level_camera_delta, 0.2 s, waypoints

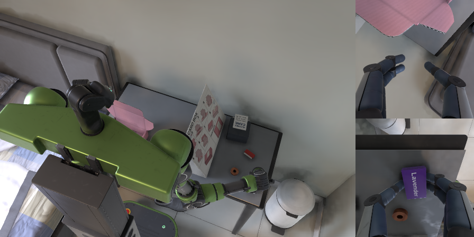R 417 1607 632, 0 100 0, -29 0 -96, 40, tips 0 -28 145, 12 29 147, -12 29 146. L -371 1373 1077, 61 65 45, -79 55 27, 40, tips 0 29 145, 12 -28 147, -12 -28 146. Base. Camera 1633, 1 84 55, 100 -1 0

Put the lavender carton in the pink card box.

R500494499500500500485t500511497i500490498m500491498 L500500501500500500499t500500500i500501500m500500500 B500500500
